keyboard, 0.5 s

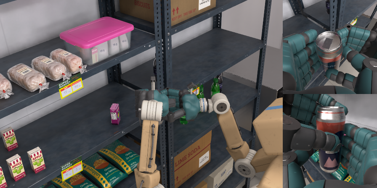R 14 921 1368, -100 4 -1, -1 -1 100, 50, tips 0 -39 179, 43 38 184, 14 38 184, -14 38 184, -43 38 184. L 5 881 1363, 6 44 90, 100 0 -6, 53, tips 0 40 180, 43 -38 184, 14 -38 184, -14 -38 184, -43 -38 184. Camera 2299, -3 52 85, 100 6 0

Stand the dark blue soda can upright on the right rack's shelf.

R> x15 thumb 0 -4 2 index 0 3 1 middle 0 3 1 ring 0 3 1 little 0 3 1 L> z11 thumb 0 7 0 index 0 -5 0 middle 0 -5 0 ring 0 -5 0 little 0 -5 0
